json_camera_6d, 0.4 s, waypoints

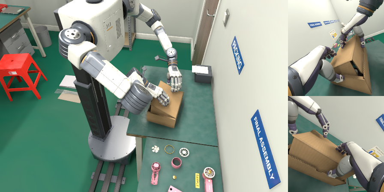R 88 28 1138, 22 72 66, 92 8 -39, 86, tips 17 -1 125, 21 100 125, 4 101 125, -13 96 122, -28 96 107. L 166 -50 1205, -10 95 29, -19 -31 93, 80, tips 15 1 124, 21 -94 125, 5 -95 125, -12 -95 122, -28 -95 107. Base. Camera 965, 1 -68 -73
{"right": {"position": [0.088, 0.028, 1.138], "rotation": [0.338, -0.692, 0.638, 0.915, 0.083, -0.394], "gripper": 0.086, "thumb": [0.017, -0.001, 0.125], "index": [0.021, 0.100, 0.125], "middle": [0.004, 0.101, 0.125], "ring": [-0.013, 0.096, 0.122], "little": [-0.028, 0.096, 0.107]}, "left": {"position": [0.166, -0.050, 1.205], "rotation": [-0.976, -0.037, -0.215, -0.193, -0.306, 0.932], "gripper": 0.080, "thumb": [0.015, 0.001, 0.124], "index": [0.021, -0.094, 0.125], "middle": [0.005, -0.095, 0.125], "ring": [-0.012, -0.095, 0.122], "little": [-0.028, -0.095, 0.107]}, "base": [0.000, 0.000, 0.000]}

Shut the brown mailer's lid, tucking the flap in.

{"right": {"position": [0.077, 0.028, 1.143], "rotation": [0.333, -0.687, 0.646, 0.943, 0.253, -0.217], "gripper": 0.083, "thumb": [0.015, -0.002, 0.124], "index": [0.021, 0.096, 0.125], "middle": [0.004, 0.096, 0.125], "ring": [-0.013, 0.097, 0.122], "little": [-0.027, 0.096, 0.107]}, "left": {"position": [0.166, -0.050, 1.205], "rotation": [-0.975, -0.039, -0.218, -0.196, -0.308, 0.931], "gripper": 0.080, "thumb": [0.015, 0.001, 0.125], "index": [0.021, -0.093, 0.125], "middle": [0.004, -0.096, 0.125], "ring": [-0.012, -0.095, 0.122], "little": [-0.028, -0.096, 0.107]}, "base": [0.000, 0.001, 0.000]}
